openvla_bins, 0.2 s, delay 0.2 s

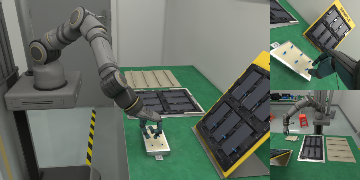R 54 149 735, 4 91 41, 100 -2 -5, 5, tips 13 27 104, 13 52 105, 5 37 63. Base. Camera 497, 1 -91 -42

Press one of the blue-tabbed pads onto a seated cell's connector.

129 135 131 128 128 128 0 128 129 128 128 127 128 128 128 128 128 128 128
